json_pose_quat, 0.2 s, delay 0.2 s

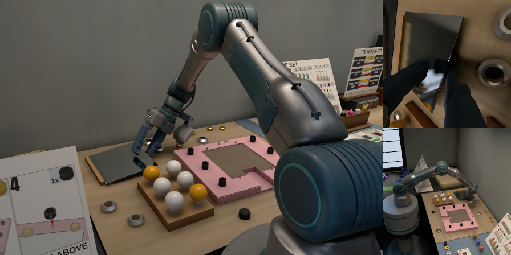R 685 74 17, -7 52 -85, 12 -84 -53, 36. Base. Camera -206 335 514, 83 -40 -39, -42 -91 4
{"arm": {"position": [0.685, 0.074, 0.017], "rotation": [0.274, -0.959, -0.065, 0.018], "gripper": 0.036}, "base": [0.000, 0.000, 0.000]}

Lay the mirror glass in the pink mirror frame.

{"arm": {"position": [0.685, 0.081, 0.014], "rotation": [0.274, -0.959, -0.065, 0.017]}}
